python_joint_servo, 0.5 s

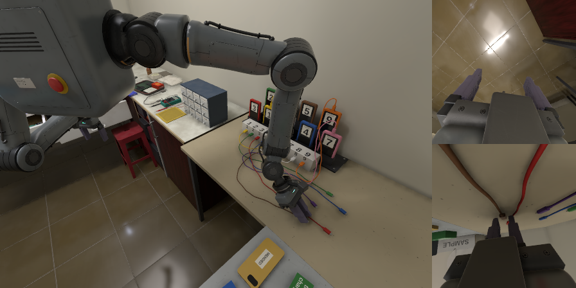R joints 5 85 -87 91 -38 -43 44, -21 -704 23, -35 -61 -71, 86 -50 1, 21. L joints -31 -2 8 129 14 -99 -22, 247 305 85, 0 0 -100, 0 -100 0, 94. Torso joints 486. Base. Camera -455 -503 672, 76 18 -62, 19 -98 -5
right.servo_j([0.094, 1.487, -1.512, 1.591, -0.664, -0.746, 0.765])
right.gripper.move(0.021)
left.servo_j([-0.537, -0.037, 0.134, 2.252, 0.253, -1.719, -0.384])
left.gripper.move(0.094)
torso.move(0.486)
base.move(0.000, 0.000, 0.000)

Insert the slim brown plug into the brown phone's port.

right.servo_j([0.093, 1.478, -1.512, 1.580, -0.661, -0.745, 0.763])
right.gripper.move(0.018)
